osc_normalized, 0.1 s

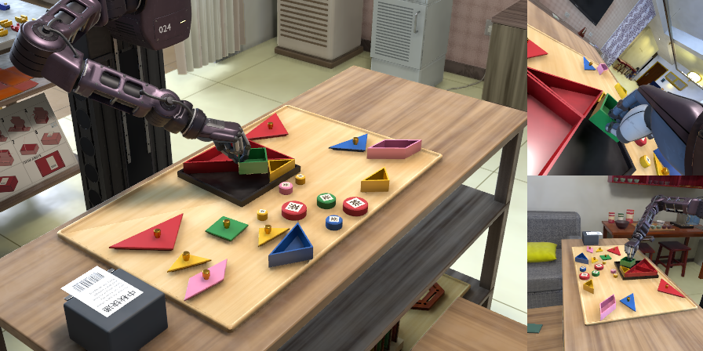R 472 -180 69, 24 24 -94, 69 64 34, 0, tips 13 34 103, 20 43 105, 5 43 105, -8 35 47, -18 35 43. Base. Camera 1380 -1233 838, -54 67 -51, 79 62 -1

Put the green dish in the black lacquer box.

[0.002, 0.006, -0.037, 0.000, 0.000, 0.000, 1.00, 0.000, 0.000, 0.000, 0.000, 0.000, 0.000, 0.000, 0.000, 0.000, 0.000, 0.000, 0.000, 0.000, 0.000, 0.000, 0.000, 0.000, 0.000]
